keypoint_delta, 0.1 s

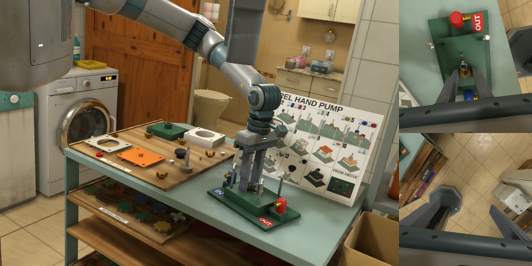R 43 33 395, 0 100 0, -5 0 -100, 128. L 196 476 985, 0 100 0, -77 0 -64, 36. Camera 530, 4 32 95, 99 -11 0

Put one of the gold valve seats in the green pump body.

R500500500500500500500500500 L500498500
